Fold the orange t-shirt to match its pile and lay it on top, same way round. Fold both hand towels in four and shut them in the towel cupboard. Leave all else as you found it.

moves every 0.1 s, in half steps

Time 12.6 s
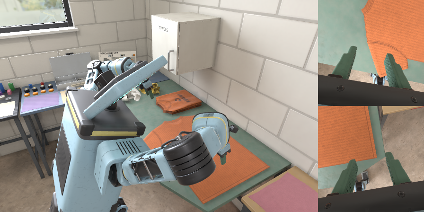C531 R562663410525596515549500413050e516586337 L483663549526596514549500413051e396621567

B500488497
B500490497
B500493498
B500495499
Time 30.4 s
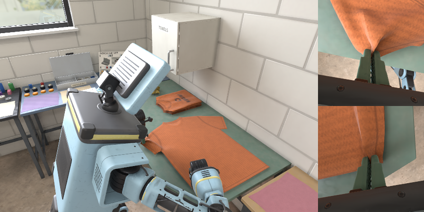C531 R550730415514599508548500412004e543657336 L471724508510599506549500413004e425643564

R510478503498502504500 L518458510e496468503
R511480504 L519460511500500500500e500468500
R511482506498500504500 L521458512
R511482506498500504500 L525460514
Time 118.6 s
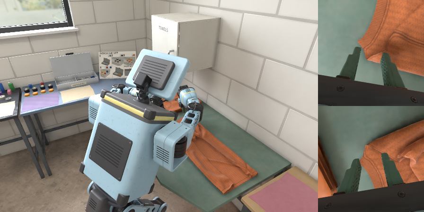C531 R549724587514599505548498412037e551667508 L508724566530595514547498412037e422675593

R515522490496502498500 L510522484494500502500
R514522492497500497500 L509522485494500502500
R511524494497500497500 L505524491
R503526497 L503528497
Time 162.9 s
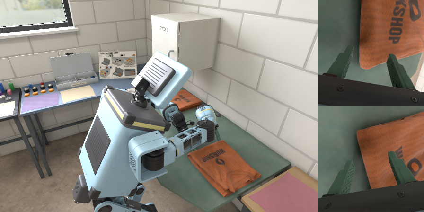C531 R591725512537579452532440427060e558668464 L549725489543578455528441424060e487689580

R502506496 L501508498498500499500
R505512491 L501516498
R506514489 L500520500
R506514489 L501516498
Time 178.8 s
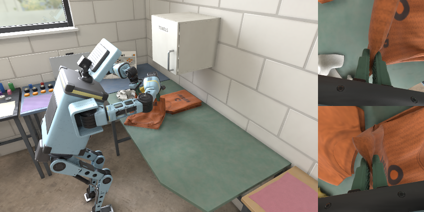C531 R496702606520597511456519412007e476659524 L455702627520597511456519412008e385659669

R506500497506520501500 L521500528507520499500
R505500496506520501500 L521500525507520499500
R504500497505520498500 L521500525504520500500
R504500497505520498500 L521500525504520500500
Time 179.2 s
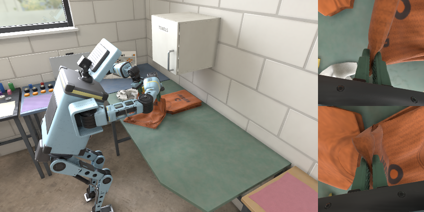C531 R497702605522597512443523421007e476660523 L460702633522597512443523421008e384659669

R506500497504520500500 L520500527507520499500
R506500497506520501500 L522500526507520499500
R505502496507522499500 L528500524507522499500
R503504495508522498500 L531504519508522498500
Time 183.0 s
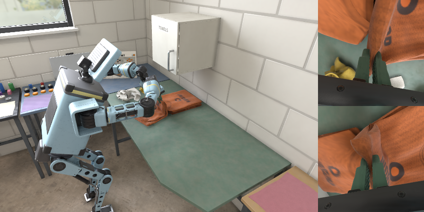C531 R500704603530594516416534458007e479664517 L478704645530594517416535458007e390659665

R507512517508510498500 L523512524505510498500
R509516521508512498500 L526516528506510497500
R507514520506512497500 L526516528509512496500
R507514520506512497500 L525514529509512496500
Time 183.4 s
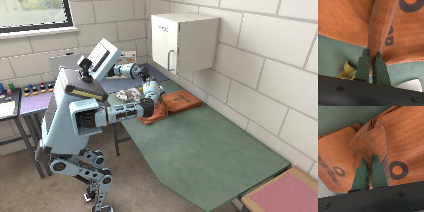C531 R502707607534592519414538468007e477666520 L484708651534592519414538468007e392661664

R508514518509510496500 L528514529506510497500
R516518517507508495500 L531518523506508497500
R525522513506506494500 L533522518507506495500
R527524513506504494500 L534522516507506492500
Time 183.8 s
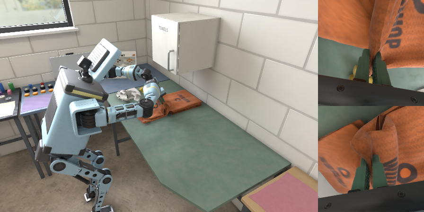C531 R506712611538590521413543474007e476668522 L491712656538590521413542474007e395663662

R526520512506504494500 L530520516507504492500
R514512508 L518512510
L507504504
hold
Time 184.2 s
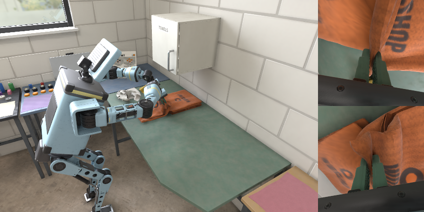C531 R508714612540589522414545476007e475670523 L495714658540589522414545476007e396665660

hold
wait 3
R499500497 L498500499 B501500500
R496500495 L496500495 B503501500
R495500493 L494500494 B504501500
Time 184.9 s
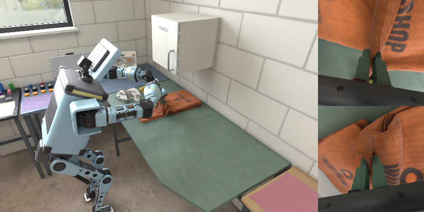C531 R508714612540589522414545476007e476670523 L494714657541589522414545476007e397665661

R493500492 L492502493 B505502500
R490500490 L490500490 B507502500
R489500487 L489500487 B508503500
R490500485 L490502485 B509503501
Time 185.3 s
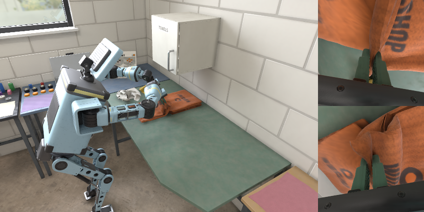C531 R508714612541589523414545476007e479670523 L494714657541589522414545476007e397665664

R486500483e510494482 L486502483 B511504501
R483500482 L484500484 B512504500
R483500482 L484500482 B512504500
R484498480 L484498480 B513504500
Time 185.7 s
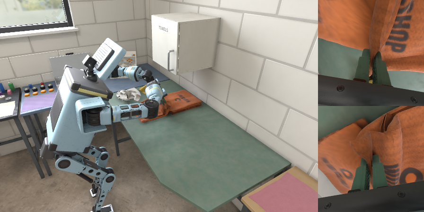C531 R508714612541589522414545476007e485670522 L495714658541589522414545476007e399665670

R481500476 L480500478 B514504500
R478500477 L480500478 B515505500
R480500478e504516480 L480502478 B515505501
R478500477e502532480 L478500477500502500500 B515505501
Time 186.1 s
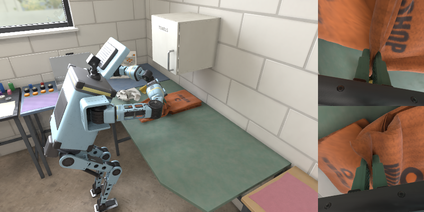C531 R508714612541589523414545476007e491672523 L495714658541589522414545476007e401665676

R478502474500502500500e500538479 L479500475 B515505500
R478500474e498538483 L479500475 B515505500
R479500475e496538482 L478500477 B516506500
R480500478e495536484 L478500477 B516506501
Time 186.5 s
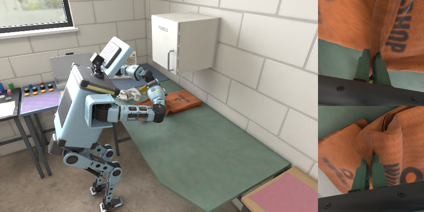C531 R508714612541589522414545476007e495680524 L495714657541589522414546476007e404665683

R480500478e494534485 L478502477 B515505500
R478502477e494532485 L480502478 B514504500
R481500476e496528486 L481498476 B514504500
R482500479e495526488 L482500479 B513505501
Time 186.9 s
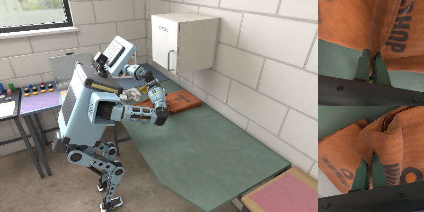C531 R508714612541589523414545476007e499687526 L495714657541589522414545476007e408665688

R483500481500502500500e494524490 L485500482 B512505501
R482498483e494522490 L484500484 B512504500
R485500482e494522490 L485500482 B511503500
R488500484e495518493 L488500484 B509503500
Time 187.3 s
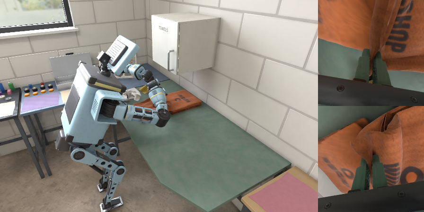C531 R508714612541589523414545477007e501692528 L495714658541589522414545476007e411665693

R489500487e496516491 L489500487 B508503500
R490500490e497512494 L489500492 B507502500
R493500492e496510495 L492500493 B506502500
R495500493 L495500493 B504501500
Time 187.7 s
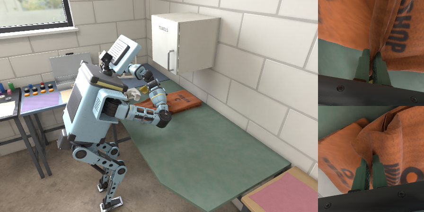C531 R509714612541589522414545476007e503694530 L495714658541589522414545476007e413665695

R496500495 L496500495 B503501500
R497500496
hold
hold
hold
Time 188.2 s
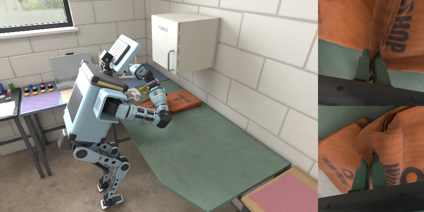C531 R509714612541589522414545476007e503695530 L495714658541589522414545476007e414665696

R500500500 L500500500
Le501516498
Le499536497
Le497550496
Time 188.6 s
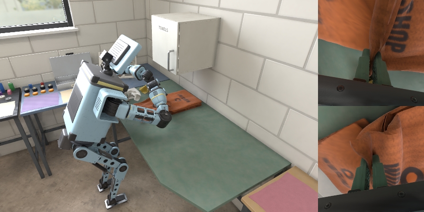C531 R509714612541589522414545476007e503695530 L495714658541589522414545476007e414669696

Le499552493
Le501554489
Le501554487
L501500498e502552483
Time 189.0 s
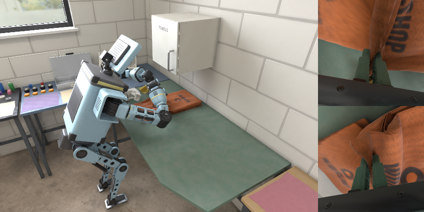C531 R509714612541589522414545476007e503695530 L495714658541589522414545476007e414681694

Le501542485
hold
hold
hold
hold
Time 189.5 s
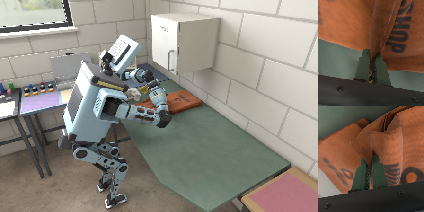C531 R509714612541589522414545476007e503695530 L495714657541589522414545476007e414686692

R513502505498498499500 L509502505501498498500
R529504509497494496500 L517504507499494497500
R533504511497492496500 L519506508496492498500
R533504511497492496500 L520504509496492498500
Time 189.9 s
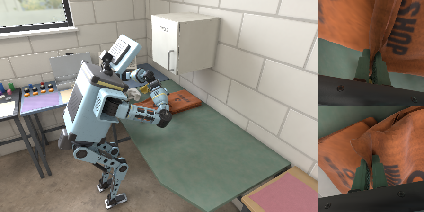C531 R513715614541588522416546472007e504694530 L498715659541589523416546472007e415686691

R533504511497494496500 L521504507497494496500
R533504511497494496500 L519504506497494496500
R533504511498492499500 L519504508499494497500
R533504511498492499500 L519504508499494497500
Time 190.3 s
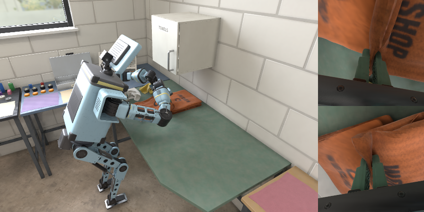C531 R519715616542588523418547467007e504692531 L501716660541588522418547467008e417687689

R533504511497494496500 L519504508497492496500
R532504513497494496500 L520504509497492496500
R533504514497494496500 L524504511499494497500
R535502515 L530502512
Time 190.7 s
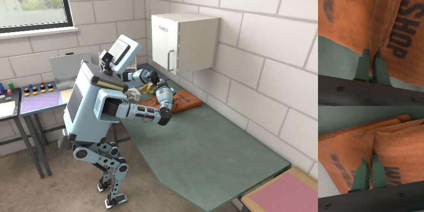C531 R527716619541588523420547462007e504690532 L506716662542588523421548462007e419687687

R535502515499498497500 L532502513499498497500
R537502516 L531502515499496497500
R537502516498496499500 L530502516
R536502517 L531502515498498499500
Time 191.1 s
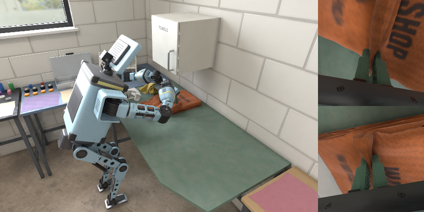C531 R536717623542588523422548459007e504688536 L513717665542588524422548460007e422686685

R537502516499498497500 L531502515498496499500
R533502514499498497500 L529502514
R520502509 L519500508
hold
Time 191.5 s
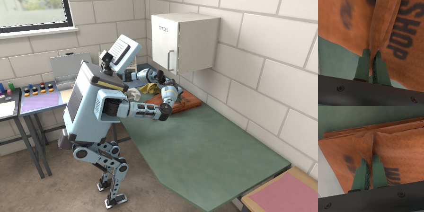C531 R542718626542588523423548458007e504687539 L519718668542588523423548458008e425684682

hold
L500500500
hold
hold
hold
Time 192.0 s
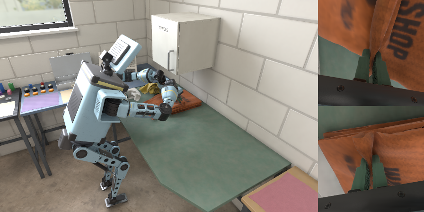C531 R542718626542588523423548458007e504687539 L519717668542588524423548458008e425684682

B504500500
B515500499
B530500499
B543499499
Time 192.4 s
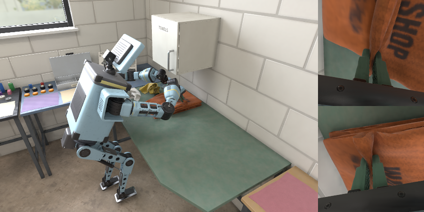C531 R549717629542588523423548458007e509687542 L527717671542588524423548459007e431684685

B548499498
B544499498
B532500499
B515500500
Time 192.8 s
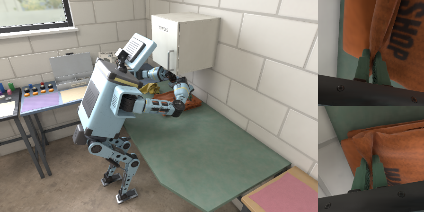C531 R566718637542588523422548459007e526687550 L543718679542588523422548459008e448684694

hold
hold
hold
R504502502500498500500
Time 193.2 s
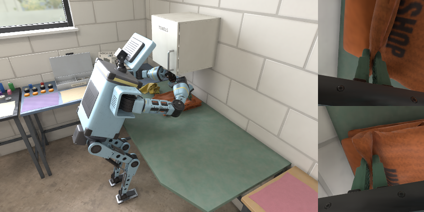C531 R565717637542588523423548459007e526687550 L542717679542588523423548459007e449684694

hold
hold
hold
hold
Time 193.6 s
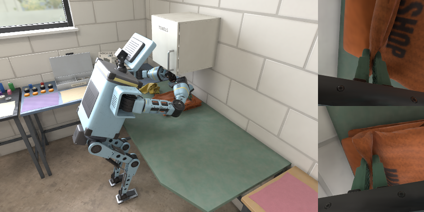C531 R565717637542588523423548458007e526687550 L542717679542588523423548459007e449684694

hold
hold
R502500501
R506502506499500502500 L506502506499500502500
R513502509497500505500 L515502510497498505500
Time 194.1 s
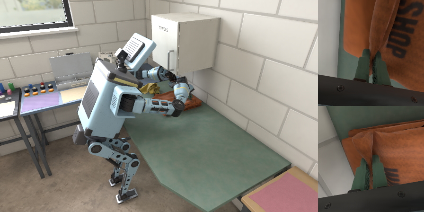C531 R566718637541588523423547458007e526686551 L543718679541588523422547459007e449684693

R518502512497500505500 L517502514497498505500
R518504512495500504500 L517502514497500505500
R517504514494500506500 L517504514495500504500
R518502512497500505500 L517504514495498504500
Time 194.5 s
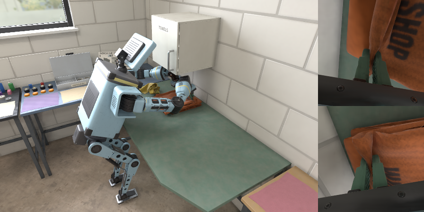C531 R570718640537591520420542456007e525684557 L547718682537591520420543457008e453682690

R518506512497500505500 L518506512496498507500
R518508509496500507500 L518506509496500507500
R518508509496500507500 L517508511497500505500
R519508510497500505500 L517508514497500505500
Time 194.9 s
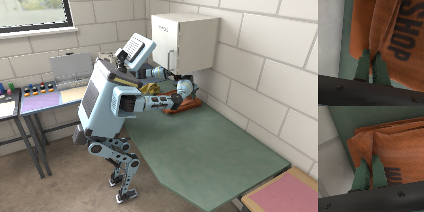C531 R573719643532593518418537455007e523680564 L551720684532593518419537455008e457679686

R519510510497500505500 L518508512497500505500
R518508509497500505500 L517508511499500506500
R511506506 L510506507500500504500
L505504503
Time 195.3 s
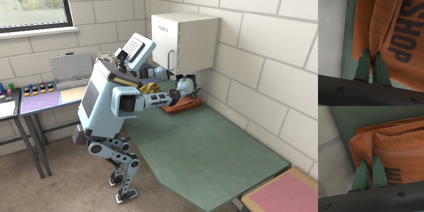C531 R576721645528595516417533455007e521677570 L554721686529595516417533455008e461676680

R503504499498500499500
hold
hold
R504504500500500500504 L501502503500500500504
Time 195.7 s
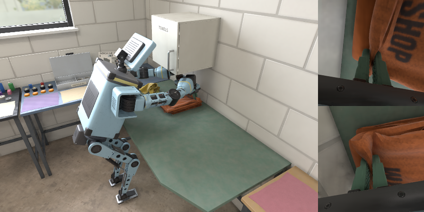C531 R576721645529595515417532454007e520677571 L554721686529595516417533455008e461676680

R504500500501500498507 L504500502501498498507
R504498502502500496500 L504500502
R502498501502500496508 L502498501502500496507
R503496499 L502496501
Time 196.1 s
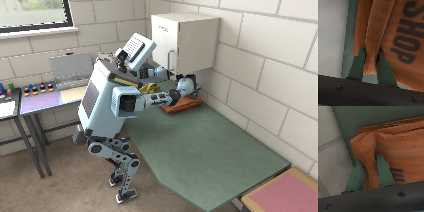C531 R577720645530594516418534455022e521677570 L554721687530594517418534454022e461676681

R502496501501500498504 L504496502501500498504
R505494503503500495500 L505494503502500496500
R507494504504500493504 L505494503504500493505
R507492504504500493500 L507492504504500493500
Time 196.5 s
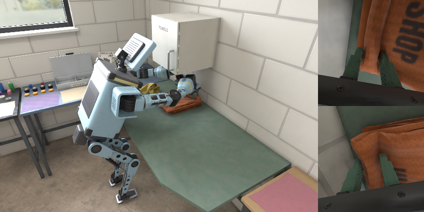C531 R578719645533593518419538455030e521677569 L555719687533593518419538455031e460676681

R504490505504500493500 L507490504504500493500
R502486501506500489500 L502484501506500489500
R496480498508500486500 L496480498508500486500
R493474496508500486500 L493476496508500486500
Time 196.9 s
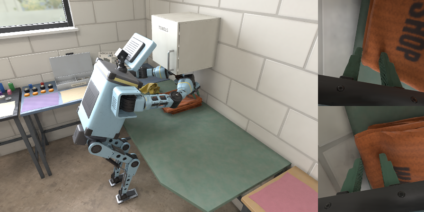C531 R578716646540589522422546457030e523679564 L556716687540589522422546457031e458678685

R489476494508500486500 L488476493508500486500
R472486485507500492500 L470486484505500491500
R452494474504500497500 L453496473502500496500
R444498470501500498500 L446498469
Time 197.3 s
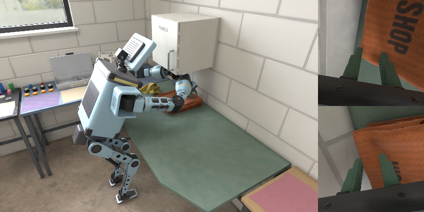C531 R572712642546585526426553459030e526683555 L549713684546585526426553459031e451680693

R442498469 L445498468
R442498469500500500500 L444500470500500500500
R444498470 L442500469501500498500
R444500470500500500500 L443500467
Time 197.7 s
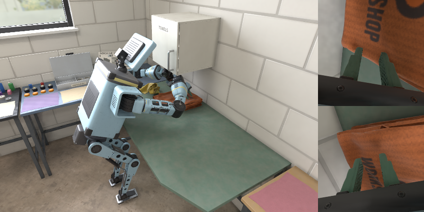C531 R560712635548584526426554459030e527687546 L537712677548584526427555459031e444683699

R447498472501500498500 L448500470
R467500482 L468500483
hold
L500502500500500500500
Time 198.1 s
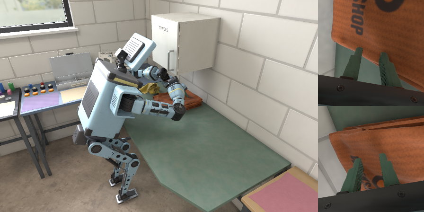C531 R552712631549583526427555460030e528689542 L529712673548584526427555459031e441685701

hold
hold
B499500500
B492500500
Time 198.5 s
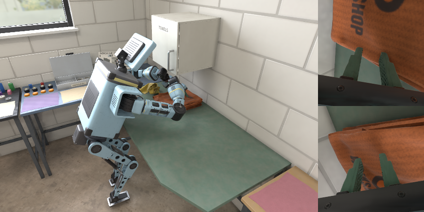C531 R552712631548584526427555460030e527689542 L529712673548584527427555459031e441685701

B480500500
B465500501
B453500501
B445500501
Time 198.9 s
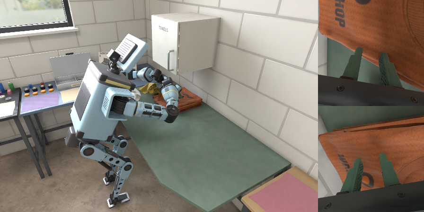C531 R537712623548584526427555459030e516689536 L514712665548584527427555459031e429685694

B441500500
B442501500
B446501501
B453500501
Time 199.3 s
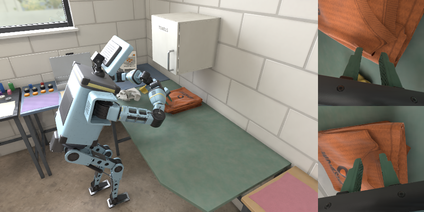C531 R515711612548584526427555459030e493689524 L492712654548583527427555459031e406685682

B464500501
B477500500
B491500500
hold
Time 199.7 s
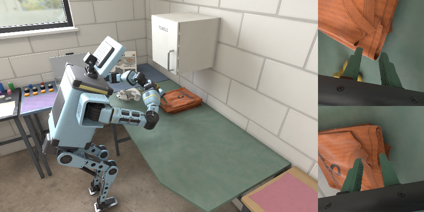C531 R507711607548583527427555459030e483689519 L484712649548583527427555459031e396685677

hold
hold
hold
hold
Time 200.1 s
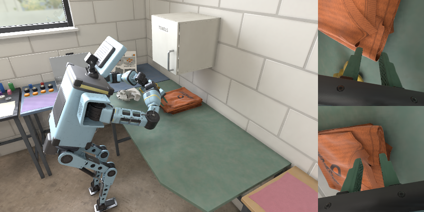C531 R508712608548584526427555459030e484689519 L485712650548584527427555459031e397685677

hold
hold
R492492489494488499500 L484490505494490499503
R486482479488478498503 L468482508487478495506
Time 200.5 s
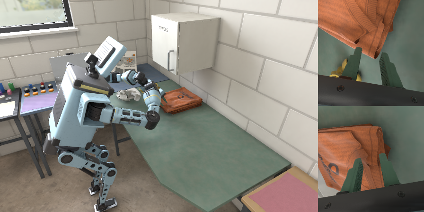C531 R507711606547584527430554453030e484688519 L482711650547584526430554453037e396685678

R485478473483474498500 L465478510485474494500
R485480473483474498504 L465478510486474497504
R485480473485474499500 L465478510486474497500
R485478473485474499500 L465480510484474496503
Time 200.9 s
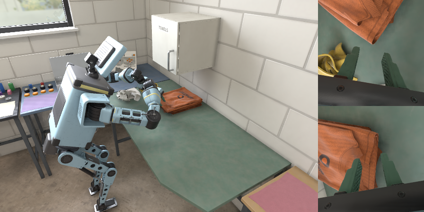C531 R503706600543587525442548434035e486684514 L474706652545585526444550434044e392685681

R485478473483474498500 L465480510484474496500
R484480475483474498504 L465480510486474497503e482490515
R485480473485474499500 L466478509486474497500e480478521
R485480473485474499500 L466478509484476496504e476472523
